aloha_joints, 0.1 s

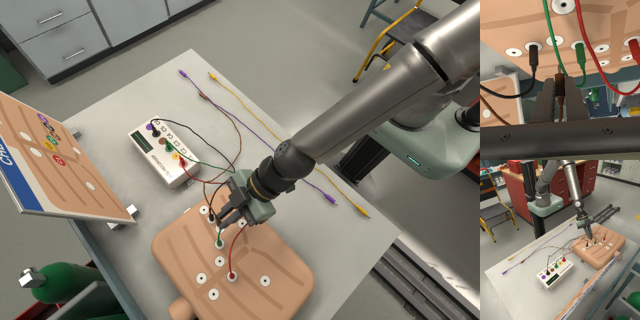R joints -8 35 -21 108 -42 -8 56, 680 -106 141, 68 -17 -72, 27 96 3, 11. Torso joints 533. Camera 766 24 741, -32 -32 -89, -74 67 2
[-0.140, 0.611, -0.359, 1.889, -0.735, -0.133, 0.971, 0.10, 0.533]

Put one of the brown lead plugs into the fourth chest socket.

[-0.226, 0.676, -0.459, 1.895, -0.669, -0.186, 0.947, 0.00, 0.533]
